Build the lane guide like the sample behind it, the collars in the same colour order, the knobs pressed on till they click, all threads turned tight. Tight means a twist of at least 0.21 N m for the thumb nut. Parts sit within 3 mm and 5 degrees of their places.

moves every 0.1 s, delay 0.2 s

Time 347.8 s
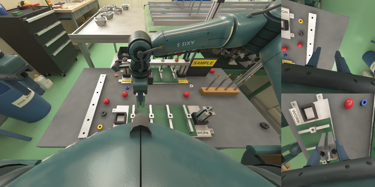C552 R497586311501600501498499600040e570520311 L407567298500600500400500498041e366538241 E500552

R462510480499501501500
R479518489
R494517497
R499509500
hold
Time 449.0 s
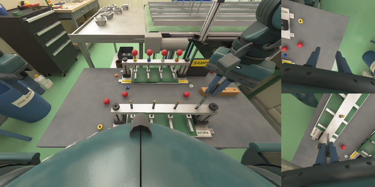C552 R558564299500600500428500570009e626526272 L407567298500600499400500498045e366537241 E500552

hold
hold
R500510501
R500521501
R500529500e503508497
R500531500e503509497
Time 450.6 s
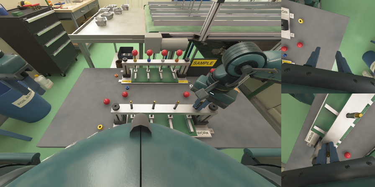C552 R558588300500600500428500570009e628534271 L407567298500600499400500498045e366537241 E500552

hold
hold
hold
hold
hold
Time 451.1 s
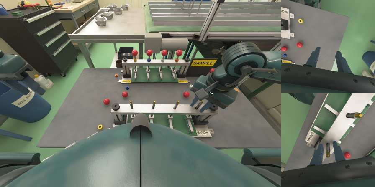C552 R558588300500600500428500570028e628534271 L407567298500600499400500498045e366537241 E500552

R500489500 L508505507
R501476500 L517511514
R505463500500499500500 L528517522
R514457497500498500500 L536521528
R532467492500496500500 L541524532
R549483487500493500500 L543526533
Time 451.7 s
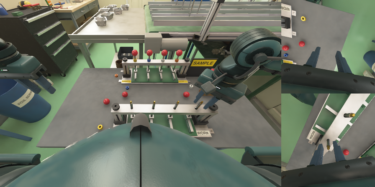C552 R559579299500600500428500569028e628532270 L413571304500600499400500498045e368538249 E500552

R558493484500492500500 L545527534e524507550
R560496483500492499500 L545527534
R559497483499491499500 L544526534
R559497483499491499500e499519447 L544527534
R557497484500492499500e496518456 L545527535
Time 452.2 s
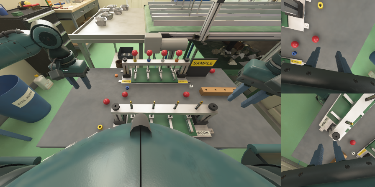C552 R583568293499600501420499560028e635537244 L435585322499600499400499498045e378542276 E500552

R550498486500493500500e495510464 L544526534
R540499489499494499500e496502471 L544526534
R529499492499496499500e496496483 L543526534
R516499496500498499500 L540525533
L537523530
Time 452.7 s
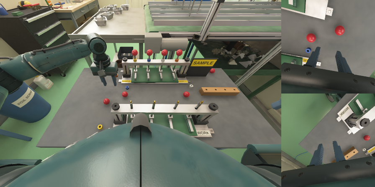C552 R610567286499600500413499548028e634542222 L459599341500600499400500498045e399548297 E500552

L526522521
L515518513
L506510506
hold
L499500501
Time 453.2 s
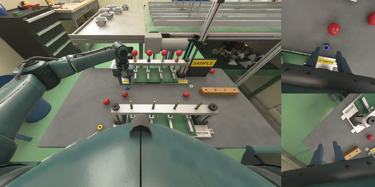C552 R615567285500600500412500547028e634543219 L475612354500600499400500498045e419554306 E500552

hold
L500502500
L501509499
L501517499
L501520499
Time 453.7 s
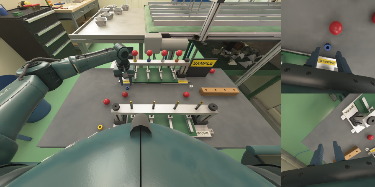C552 R614567285500600500412500547028e634543219 L475613354500600499400500498045e419555306 E500552

L501519499
L500512500
hold
hold
hold
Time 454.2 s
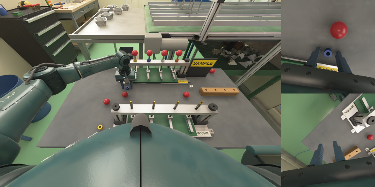C552 R614567285500600500412500547028e634543219 L476621354500600499400500498045e420559305 E500552

L500500500500500500460
L500500500500500500460
L500500500500500500460
L500500500500500500466
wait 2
L501494498
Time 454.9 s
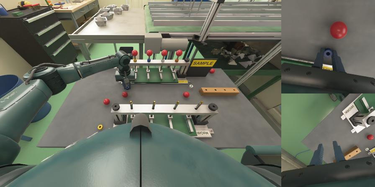C552 R614567285500600500412500547028e634543219 L476621354500600499400500498021e420559305 E500552

L503484495e497490502
L509474486502499500500
L517469473503497500500
L524466463503497500500
L526463459504497500500
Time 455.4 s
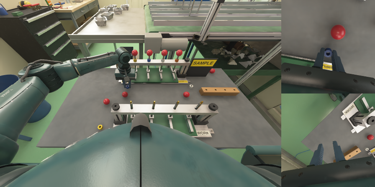C552 R614567285500600500412500547028e634543219 L478613350500600501400500497021e417554306 E500552

L526462458504496500500
L527462458504496500500e514481507
L528461457504496500500
L527462458503496500500
Re500499500 L527462457503496500500e527466507
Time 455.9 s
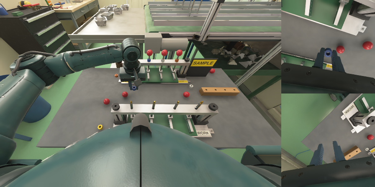C552 R615567285500600500412500547028e634543219 L491595330499600509400500491021e420548308 E500552

L527462458504496501500e529451505
L527463458504496501500e534450501
L526468460503497500500e533457497
L520482467503498500500e527466495
L511503481502498500500e517486497
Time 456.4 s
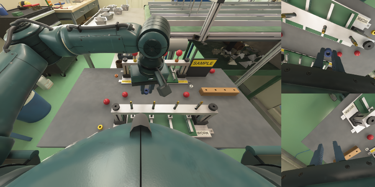C552 R614567285500600500412500547028e634542219 L508573306497599517401500483021e438524310 E500552

L505514492
hold
L500502500
hold
hold
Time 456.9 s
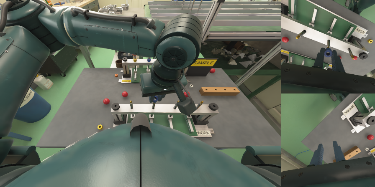C552 R614566285500600500412500547028e634542219 L512573298496598519402500481021e443521310 E500552

L500502501
L501504501
L501505500
L500506500
L500506500
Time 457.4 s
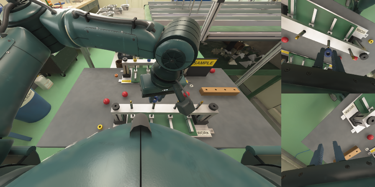C552 R614566285500600500412500547028e634542219 L512574299496598519402500481021e443521310 E500552

L500505500
L500505499
L500506499
L500506499
L500505500498500500500
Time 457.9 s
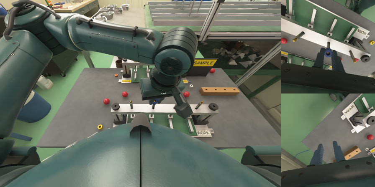C552 R614566285500600500412500547028e634542219 L512578299496598519402500481021e443523310 E500552

L500506501492500499500
R500500501 L499507501487500498500
R500500501 L500500500502500500500
hold
L501500499504500501500
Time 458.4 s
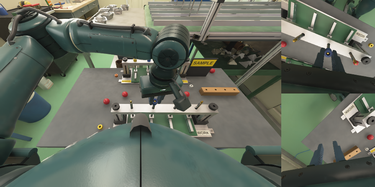C552 R615566285500600500412500547028e634542219 L513578299499600509402501480021e441526311 E500552

hold
hold
hold
L500489500
L500478500
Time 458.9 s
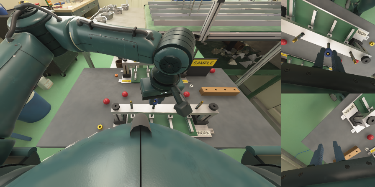C552 R615566285500600500412500547028e634542219 L513578298497599516402500481021e442524310 E500552

L500473500
L500475500
L500485500
hold
L500500500
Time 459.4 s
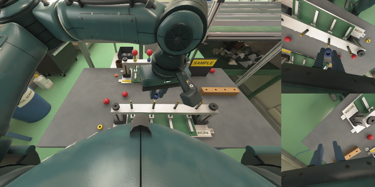C552 R614566285500600500412500547028e634542219 L513567298497599516402500481021e442519309 E500552

hold
L500501500
L500507500501500500500
L500514500502500501500
L500517500
L500516500501500500500
L500510500501500500500
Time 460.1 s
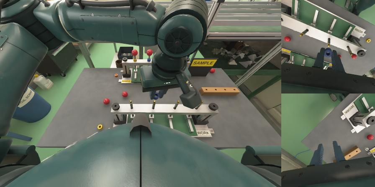C552 R615566285500600500412500547028e634542219 L513569298496598518402500481021e443520309 E500552

hold
L500500500
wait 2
L500501500
L500503500
L500505500
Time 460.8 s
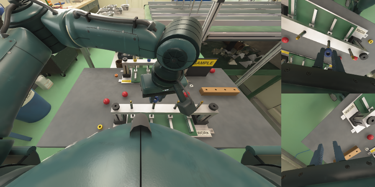C552 R615566285500600500412500547028e634542219 L513574298496598519402500481021e443522310 E500552

L500506500
L500506500
L500506500
L500506499
L500505499
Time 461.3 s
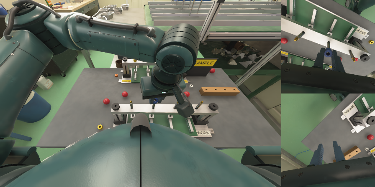C552 R615566285500600500412500547028e634542219 L512576299496598519402500481021e443523310 E500552

L500505500
L500504501495500499500
L500503501489500498500
L499503501487500498500
L500504500488500498500
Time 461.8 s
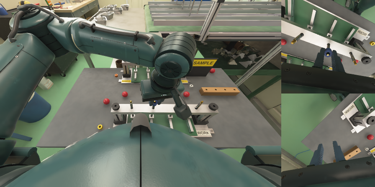C552 R614566285500600500412500547028e634542219 L512579299497599514402500481021e441527311 E500552

L500504500492500498500
L500505501
L500506500
L500506500
L500506500
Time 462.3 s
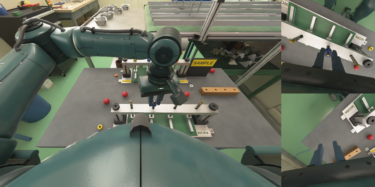C552 R615566285500600500412500547028e634542219 L512582299500600499402500481021e439531311 E500552

L500506500
L500506500
L500506500
L500506500
L500506500
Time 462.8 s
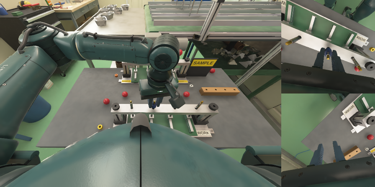C552 R615566285500600500412500547028e634542219 L512584299500600500402500481021e439533311 E500552

L500505500
L500505500
L500506500
L500505500
L500503500
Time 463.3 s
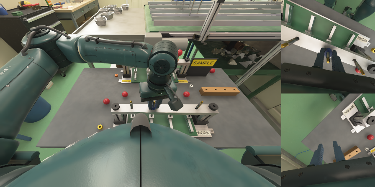C552 R615566285500600500412500547028e634542219 L512588299500600500402500481021e439535312 E500552

hold
hold
L500500500
hold
hold
hold
L500500500500500500519
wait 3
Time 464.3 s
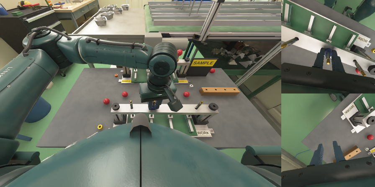C552 R615566285500600500412500547028e634542219 L512588299500600500402500481021e439535312 E500552

hold
hold
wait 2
L499488502500501500500
L496479506501503500500
L486485521503508500500
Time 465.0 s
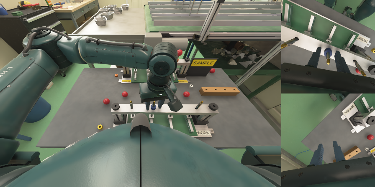C552 R615566285500600500412500547028e634542219 L512588299500600499402500481040e439535312 E500552

L475498537504514500500
L467509548505518499500
L466515551505520499500
L466517551506520499500
L466517552506521499500
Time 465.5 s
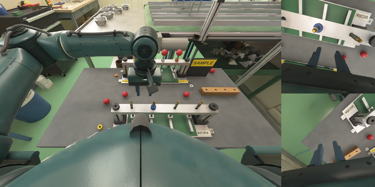C552 R615566285500600500412500547028e634542219 L501585315502600506400502503040e427534310 E500552

L465517551506521499500e469508489
L466517551506520499500e473506490
L466518551506520498500
L467517550506520497500
L467516550505521497500
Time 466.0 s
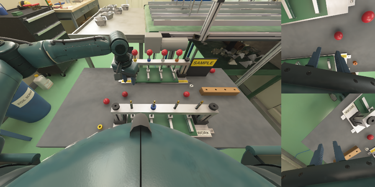C552 R615566285500600500412500547028e634542219 L482594342508599514408502539040e410539304 E500552

L467516550505521497500
L468517550505520496500
L468517550505520496500
L470515547505520496500
L473514543505518497500e519508508
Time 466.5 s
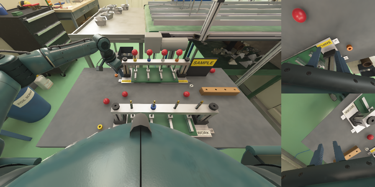C552 R615566285500600500412500547028e634542219 L463603369521596517429503570040e405546301 E500552

L481515531504513498500
L489515519502508499500
L497510508501504499500
hold
L501499500
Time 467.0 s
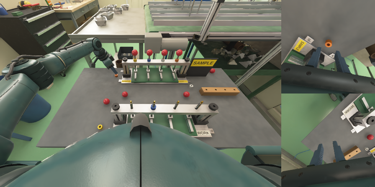C552 R614567285500600500412500547028e634542219 L452612385530594517448501586040e414552305 E500552

hold
hold
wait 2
L501499501
hold
L501500500
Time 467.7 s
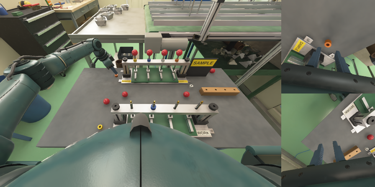C552 R615566285500600500412500547028e634542219 L452612385530594517448501586040e414552305 E500552

hold
hold
L500509498500500500494
L500518496
L500522497
L500519499
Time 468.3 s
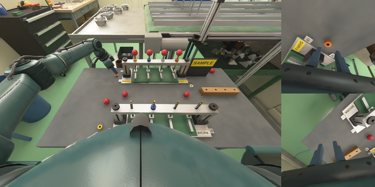C552 R614566285500600500412500547028e634542219 L452613385530594517448501586038e414553305 E500552

L500511500
hold
hold
hold
hold
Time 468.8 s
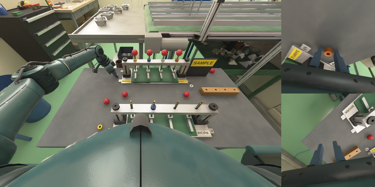C552 R615566285500600500412500547028e634542219 L452620384530594517448501586034e415557304 E500552

hold
L499500500
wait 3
L500500499500500500466
hold
L500500500
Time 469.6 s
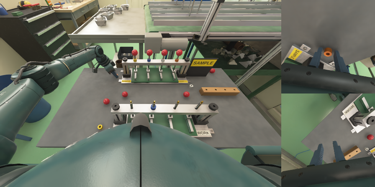C552 R615566285500600500412500547028e634542219 L452620384530594517448501586032e414557304 E500552

hold
hold
hold
L500494500
L499482500
L499466501
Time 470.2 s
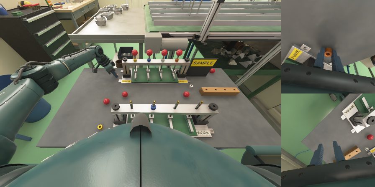C552 R615566285500600500412500547028e634542219 L452620384530594517448501586020e414557304 E500552

L500451500e492474502
L501442500
L502438498
L509439493499500500500
L520447483499500501500
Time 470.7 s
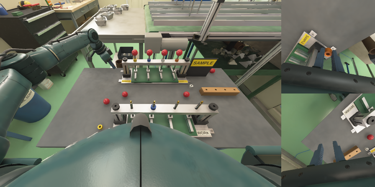C552 R615566285500600500412500547028e634542219 L452597384530594517448500586020e411547304 E500552

L533461473499500502500e497479499
L542477465499500502500e497485498
L548490460498500502500e501491500
Re500499499 L550496458498500502500e507494503
L550497458498500502500e512495505
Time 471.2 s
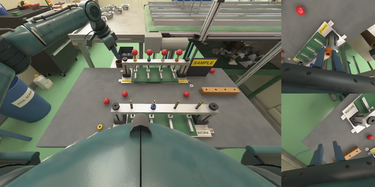C552 R615566285500600500412500547028e634542219 L467576372527595516448500585020e409535303 E500552

L549499459498500502500e516495506
L550496459498501502500
L550498458498501502500
L550497459498500502500
L550497459498500502500
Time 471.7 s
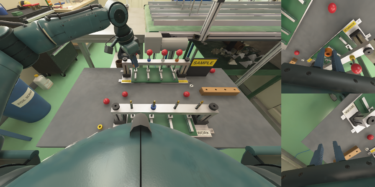C552 R615566285500600500412500547028e634542219 L494574350523597513449500586020e416532306 E500552

L550497459499500502500e538488506
L549497459499500502500
L549497459498500502500
L549497459498500502500
L550497459499500502500
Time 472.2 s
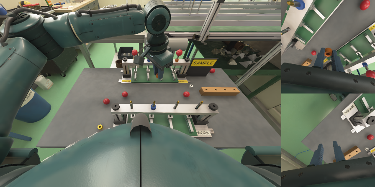C552 R614566285500600500412500547028e634542219 L521573329518598511448500586020e436527311 E500552

L549497459499500502500
L548497460498500502500e552492487
L545498462498500502500
L537501469
L526505478
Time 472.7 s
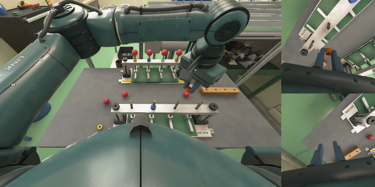C552 R614566285500600500412500547028e634542219 L548571308514599508448501586020e463523308 E500552

L514507489500500500500
L505505496
hold
hold
hold
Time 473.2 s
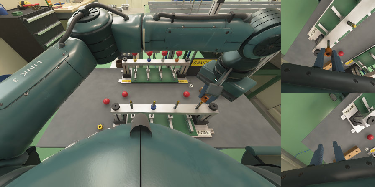C552 R615566285500600500412500547028e634542219 L558573300513599507448500585020e477523303 E500552

hold
L500502501500501500500
L499504501
L499505500
L500505500
L501506500
L501506500
